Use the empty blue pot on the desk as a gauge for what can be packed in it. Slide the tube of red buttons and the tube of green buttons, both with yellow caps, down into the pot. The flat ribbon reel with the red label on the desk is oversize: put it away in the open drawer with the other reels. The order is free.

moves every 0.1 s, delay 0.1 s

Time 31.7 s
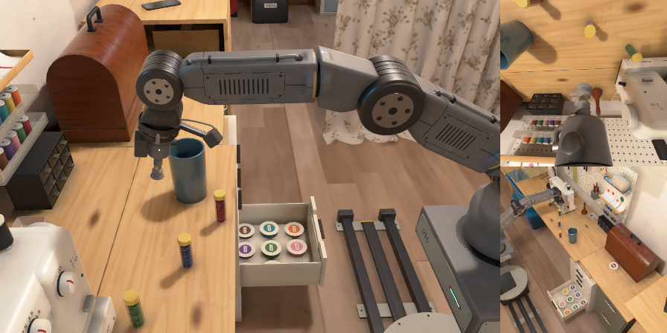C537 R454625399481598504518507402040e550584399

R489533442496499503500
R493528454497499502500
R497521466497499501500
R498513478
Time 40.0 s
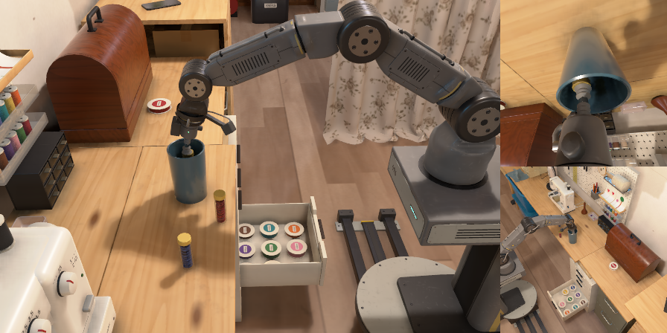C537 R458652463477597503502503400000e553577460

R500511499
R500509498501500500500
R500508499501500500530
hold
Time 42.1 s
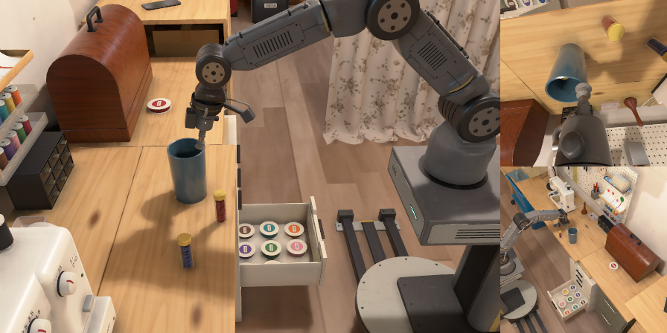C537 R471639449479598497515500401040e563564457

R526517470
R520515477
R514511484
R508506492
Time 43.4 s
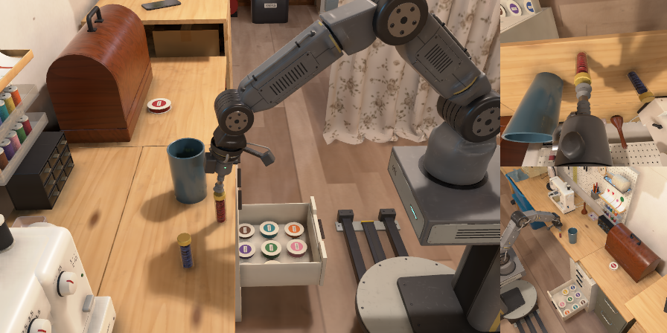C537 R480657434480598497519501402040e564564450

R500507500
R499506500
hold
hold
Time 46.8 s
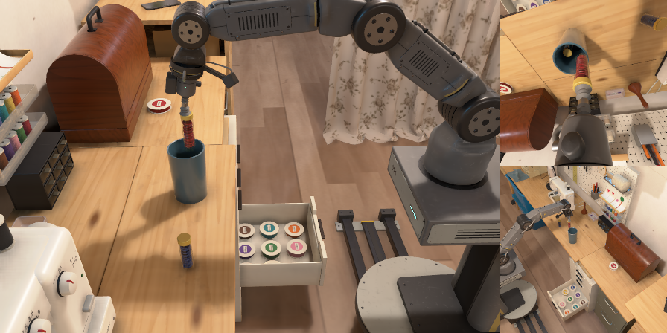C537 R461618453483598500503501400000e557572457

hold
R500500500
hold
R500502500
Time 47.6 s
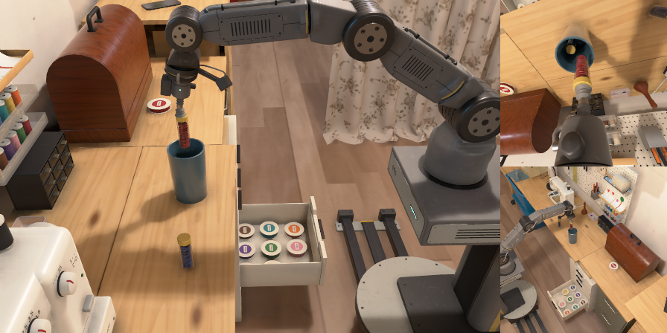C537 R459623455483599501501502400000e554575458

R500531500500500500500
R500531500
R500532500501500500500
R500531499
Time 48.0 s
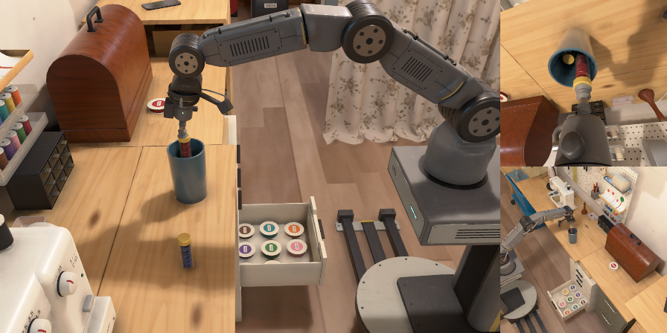C537 R459636455483599502502502400000e554576457

R500528499
R500526500500500500500
R499524500
R499521500501500499500
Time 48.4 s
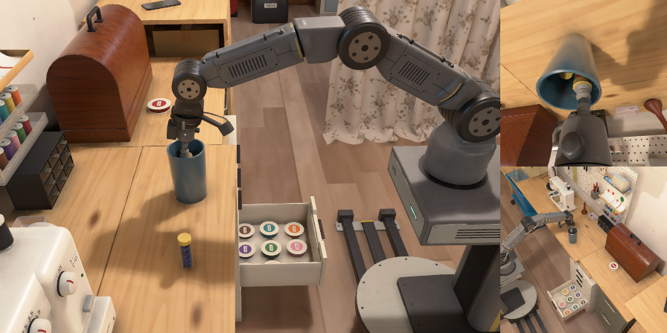C537 R459649455483599503502503400000e552579457

R499516501500500499500
R499511501
R499510501498500500500
R499509501498500499530
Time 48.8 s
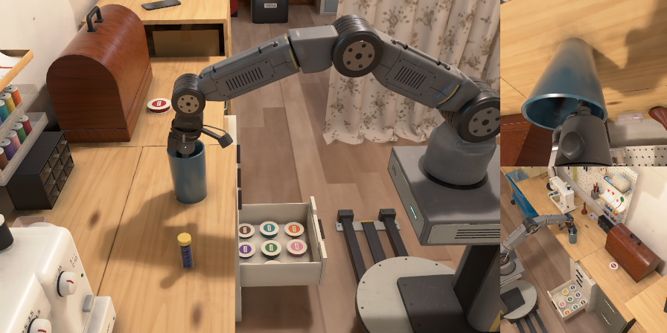C537 R458657455485599503502503400000e550583457

R499505501
hold
hold
hold
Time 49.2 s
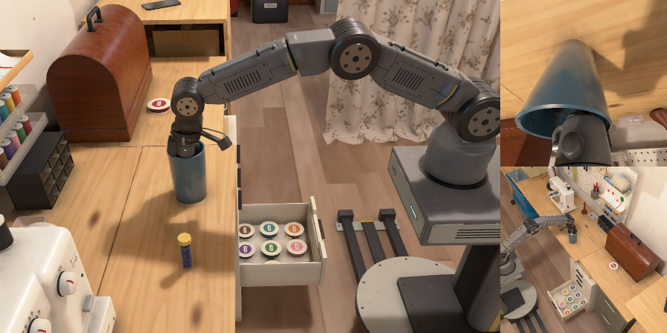C537 R458659455486599501502501400040e549585457

hold
hold
hold
R501489500
R501477499501500501500
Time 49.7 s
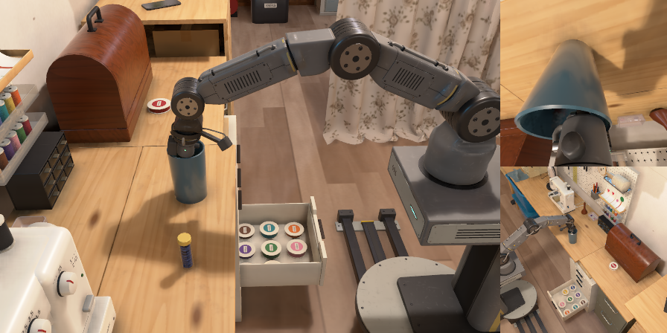C537 R458659455486599501502501400040e549585457

R502469499501500502500
R501466499501500502500
R495464501501500502500
R489465504500500503500
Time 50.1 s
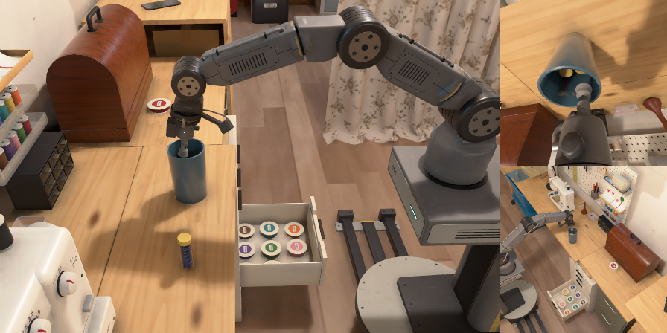C537 R458644455483598503502503400040e552579457

R482480507499501509500
R475496508499501516500
R472507509499501518500
R472515510499501518500
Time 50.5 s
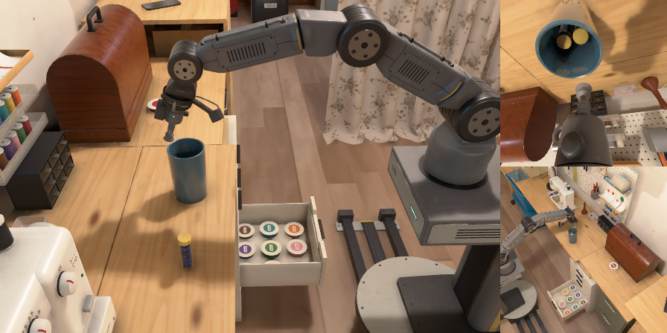C537 R449638458466594502500502400040e552578458

R472526510499501513500
R471536509499500506500
R473542509500500502500
R479542508
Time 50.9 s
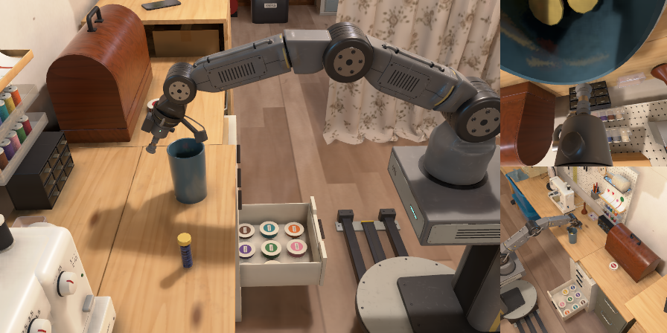C537 R436650462453588501499500400040e547588461

R485534505500500501500
R490526503
R495513502
R498504501
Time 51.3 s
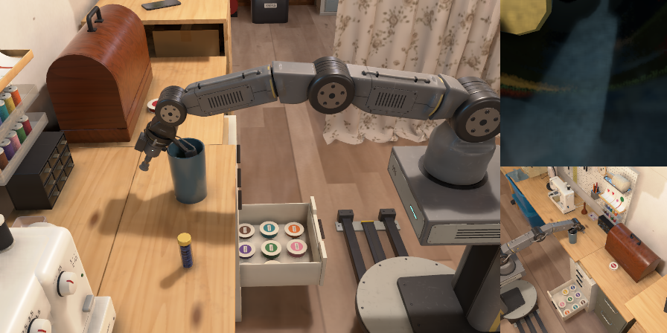C537 R431663464453588501499501400040e541607462

hold
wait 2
B500499500
B500497500
B500496500
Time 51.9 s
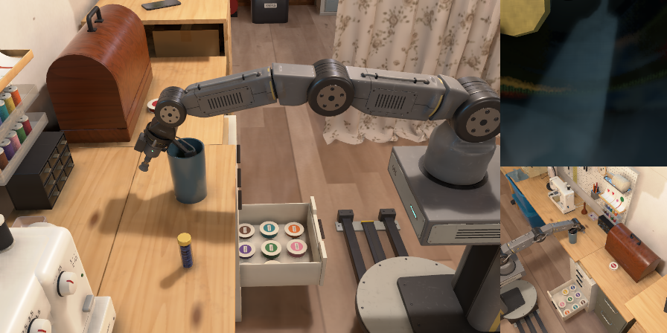C537 R431663464453588501499501400040e541608462

B500496500
B500495500
B500493500
B501492500
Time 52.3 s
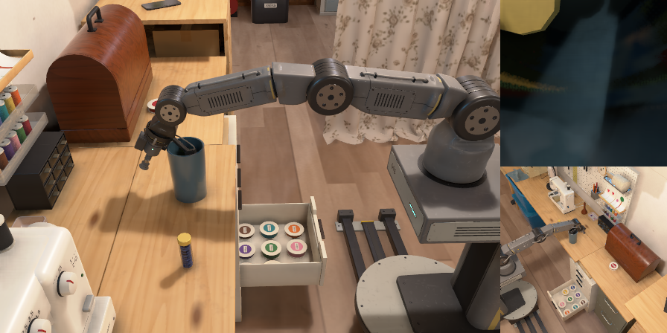C537 R431663466453588501499501400040e541609464

B501492500
B499492500
B500491500
B501491500
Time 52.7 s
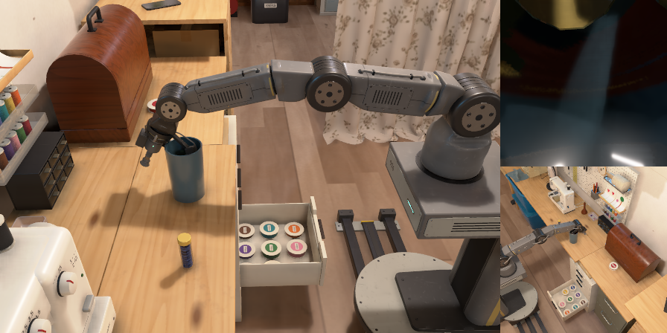C537 R431663469453588501499501400040e541609468

B500490500
B500490500
B500490500
B500490500
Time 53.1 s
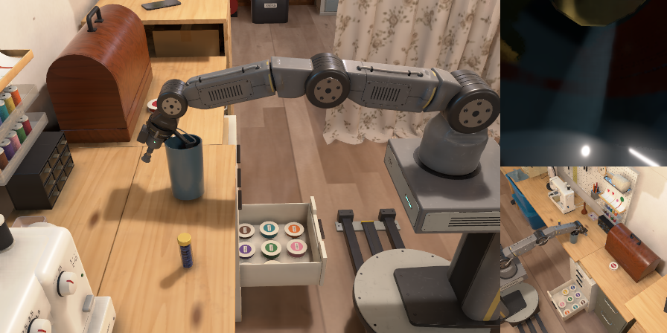C537 R430663474453588501499501400040e540609472

B500489500
B500490500
B500491500
B500491500
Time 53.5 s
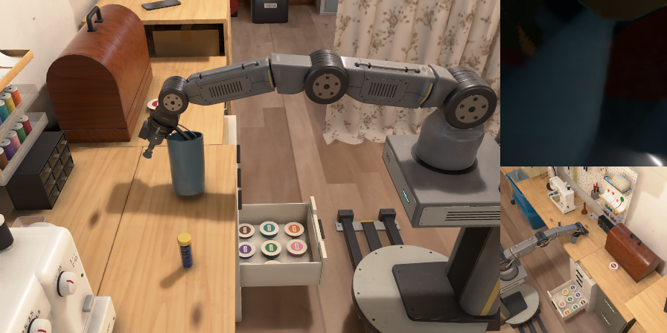C537 R430664479453588501499500400040e540609477

B500491500
B500492500
B500493500
B501494500
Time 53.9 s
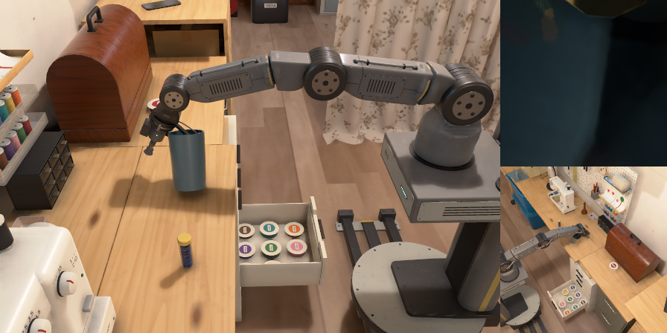C537 R430664483453588501499500400040e540608481

B501495500
B499496500
B499497500
hold
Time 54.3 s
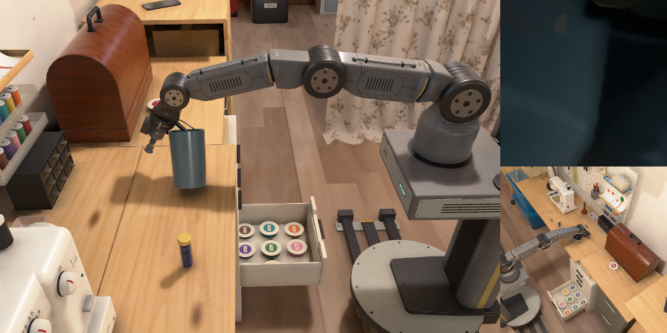C537 R430664485452588501499501400040e540608483

hold
B500499500
B500498500
B500496500
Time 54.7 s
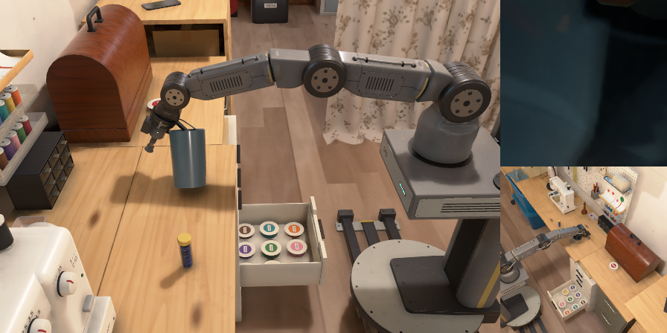C537 R430664485452588501499501400040e540608484

B500495500
B501493500
B501492500
B499492500
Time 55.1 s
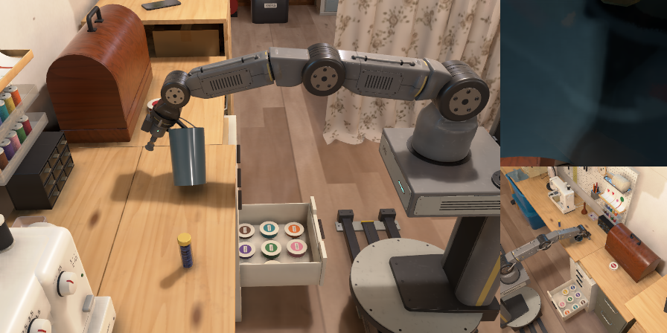C537 R430664488452588501499501400040e540608486

B500491500
B501490500
B500490500
B500490500
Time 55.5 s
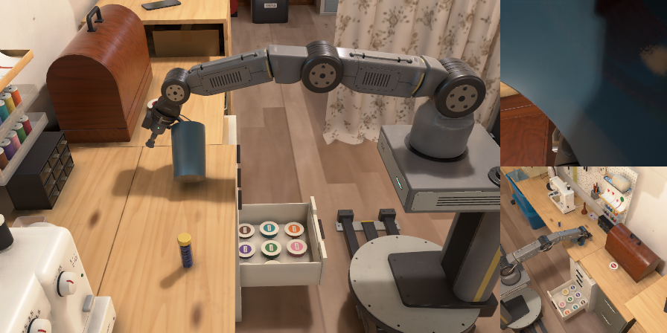C537 R429664492452588501499500400040e540608490

B500491500
B500491500
B500492500
B500492500
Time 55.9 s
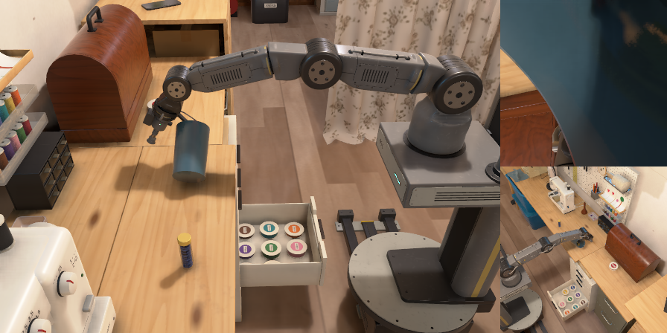C537 R430664496452588501499501400040e540608494

B500494500
B500495501
B500497500
hold
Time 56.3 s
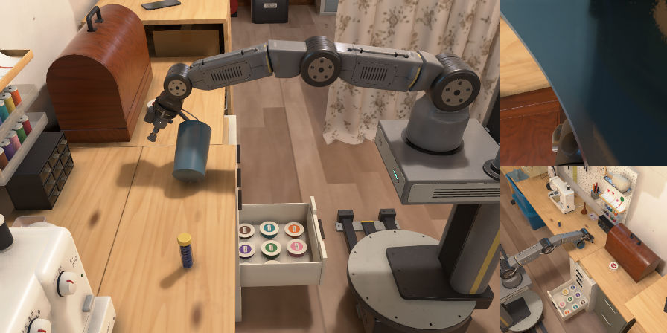C537 R429664499452587501499501400040e540608497

B500497500
B500490501
B501478500
B501466500
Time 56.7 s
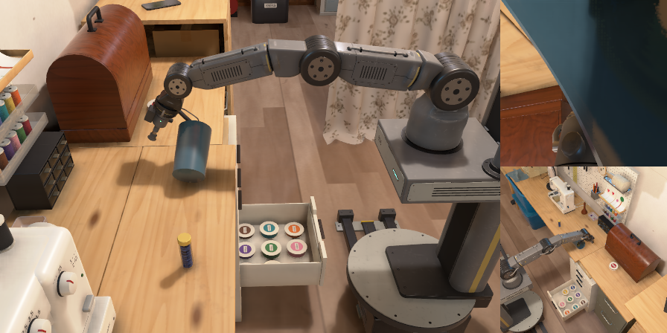C537 R429664500451587501499501400040e540608499

B500456500
B500448500
B501442500
B501438500
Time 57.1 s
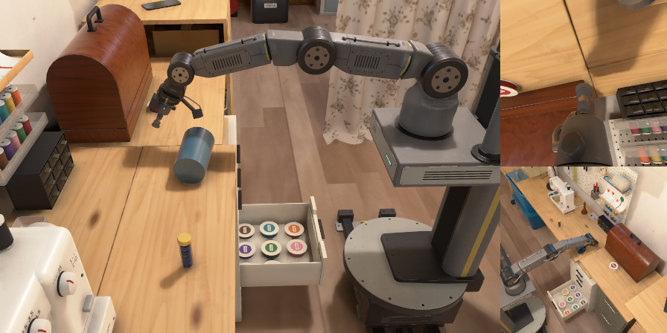C537 R429664519452588501499501400040e539608518

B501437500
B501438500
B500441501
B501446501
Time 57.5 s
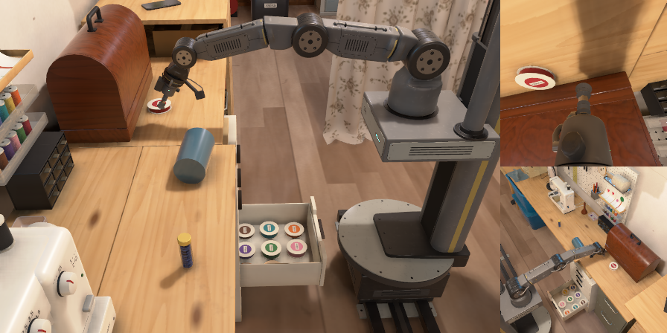C537 R428664547452588501499500400040e539608546

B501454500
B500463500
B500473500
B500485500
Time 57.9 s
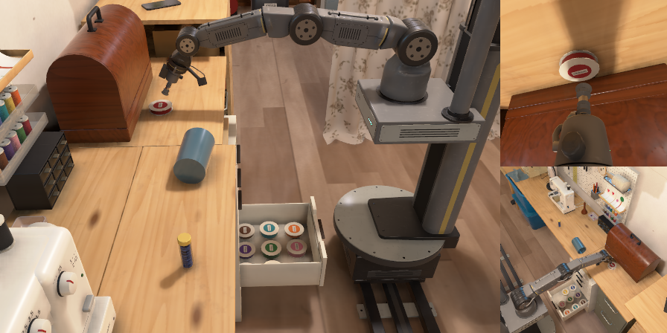C537 R428664568452588501500500400040e538608567

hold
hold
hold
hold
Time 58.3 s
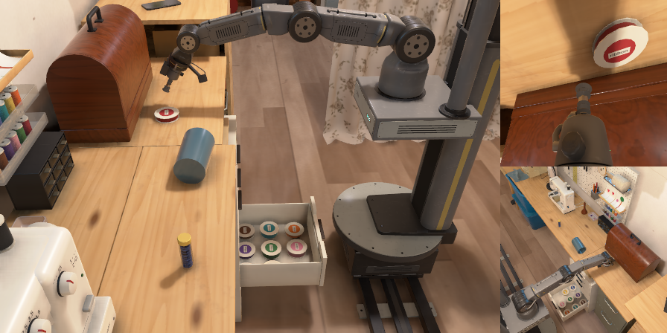C537 R428664572452588501500500400040e538608570

hold
R504500491500499498500
R508500481500497495500
R511499474500496493500
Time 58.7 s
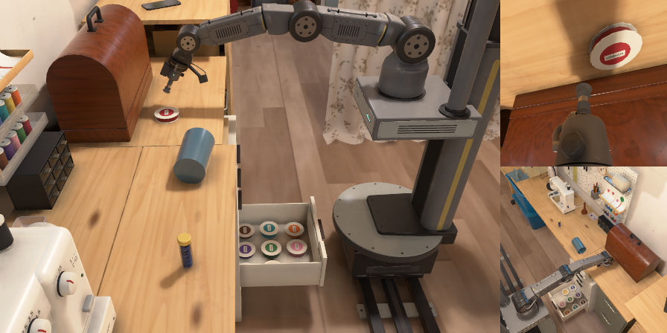C537 R429664569454589500501500400040e538607570

R512500472500496493500
R511500475500497494500
R508500481500497495500
R504500491500498497500
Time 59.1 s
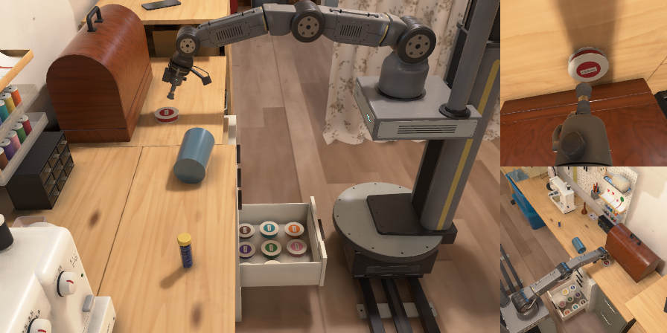C537 R434664558463593498506500400040e539606565

R501500497
hold
hold
R499510500
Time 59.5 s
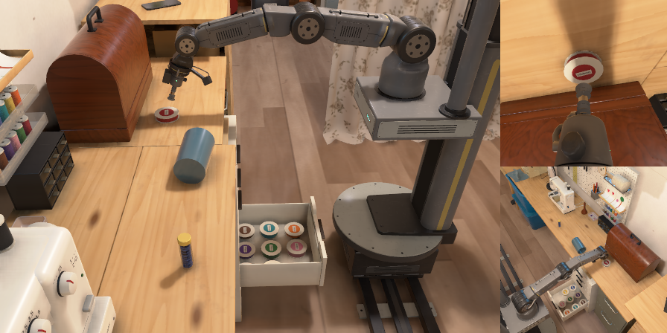C537 R434664556465594498507500400040e538607564

R498519500
R498522500
R498520499
R498516499
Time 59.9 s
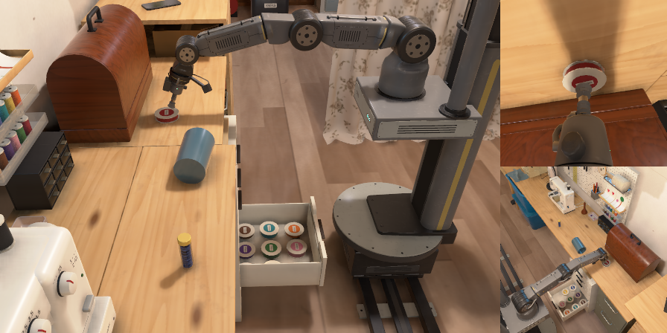C537 R434671556465594497507500400040e538612564

R500512500
R506506501500500498500
R511503501500500494500
R512502501500500492500
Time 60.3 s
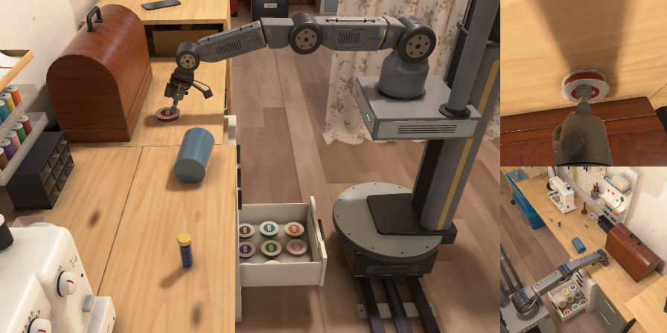C537 R435676556467594498507500400040e537615564

R512503501501500492500
R513502501501500492500
R512502500500500493500
R507503500500500496500
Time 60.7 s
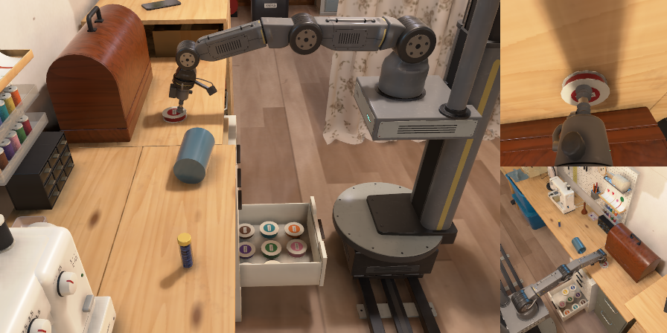C537 R441676557479598498507500400040e537615564

hold
R500503500
hold
hold
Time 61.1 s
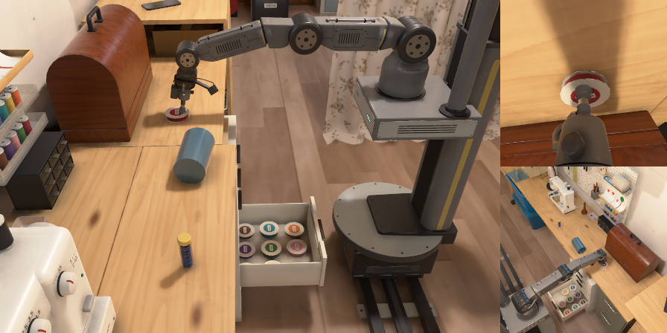C537 R442677557481598498507500400040e537615564

R500501500500500500460
hold
hold
R500502500
hold
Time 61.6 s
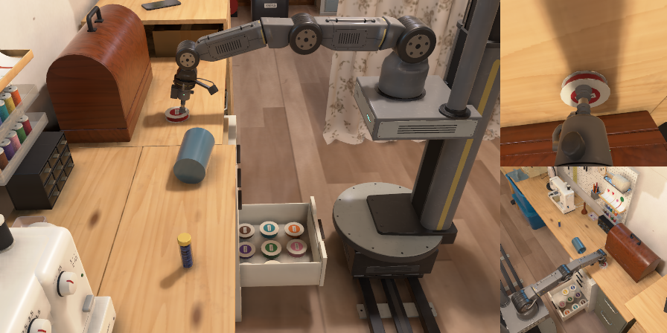C537 R442677557481598498507500400000e537615564

hold
hold
hold
R503489500
R507476501
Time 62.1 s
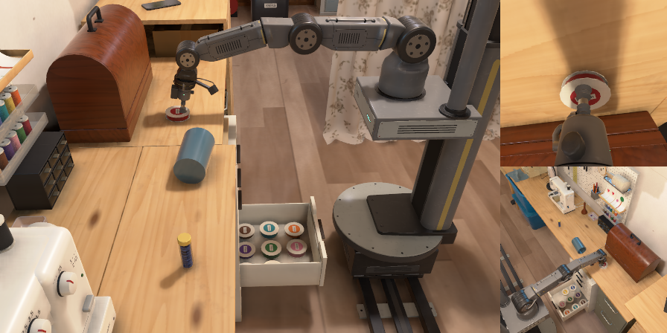C537 R442677557481598498507500400000e537615564

R509470501
R508474500
R504485500
R501495500
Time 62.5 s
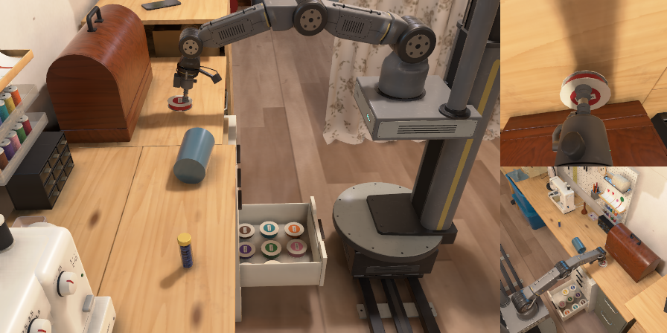C537 R445666557481598498507500400000e540599564

hold
hold
hold
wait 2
R499500500
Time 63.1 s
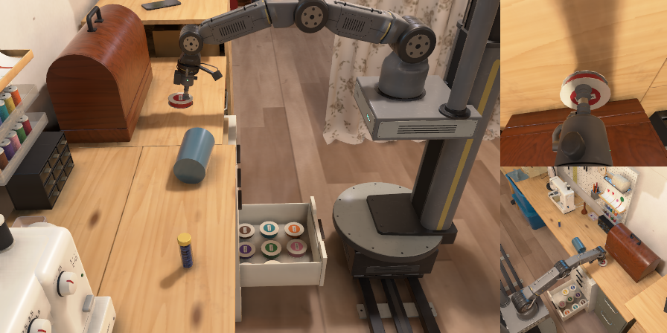C537 R446665557481598498507500400000e540599564

hold
hold
hold
R510500495500496500500
R522499491500492500500
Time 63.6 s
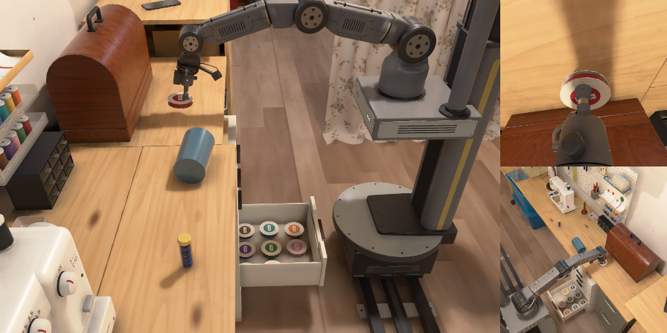C537 R445665557481598498507500400000e540599564

R534497487501488500500
R543498483501485499500
R548498480501483499500
R550499480501483499500
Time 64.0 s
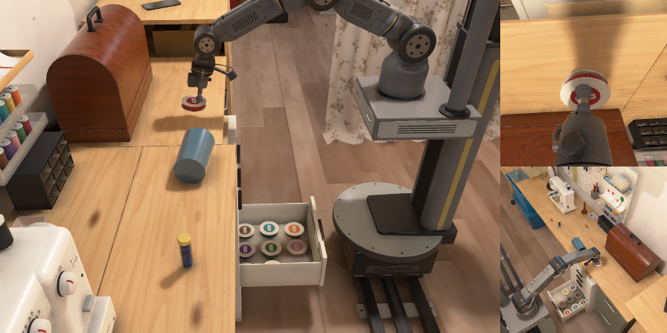C537 R459664551481598496525501403000e548581563

R551499480501482498500
R552498480501482498500
R551498479501482499500
R551499479501481499500
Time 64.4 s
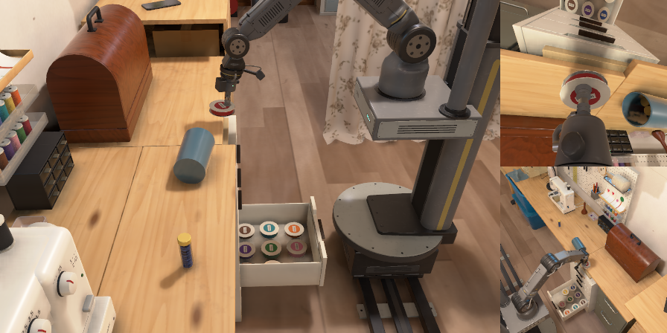C537 R482663543484598493550502413000e560565563

R550500480501482498500
R549500481501482498500
R545504482501481499500
R541511483501481499500
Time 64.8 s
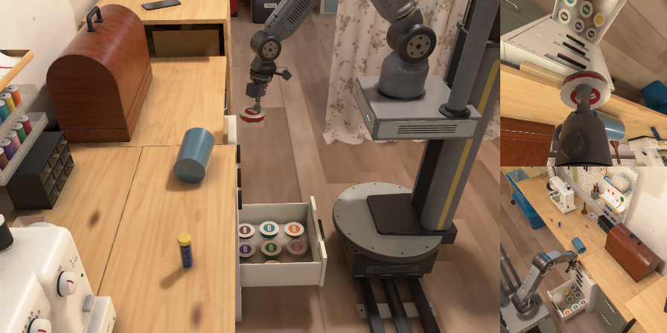C537 R505663534487599491573503431000e571555563

R537519483501482499500
R534527484501482499500
R530537486501482499500
R524545488501482499500
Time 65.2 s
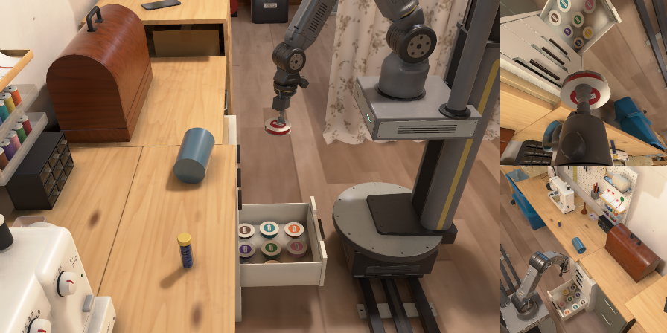C537 R522671526491599489589503455000e573554561

R519549489501483499500
R516551491501483500500
R514552491501483500500
R514552491500484500500
